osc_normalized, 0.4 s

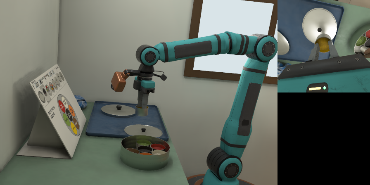R 503 132 134, 0 -1 -100, -46 89 -1, 31. Camera 515 1439 511, 1 -97 -24, -99 -3 10

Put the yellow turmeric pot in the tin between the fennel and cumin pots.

[0.076, 0.606, -0.009, 0.006, -0.016, 0.127, 0.39]
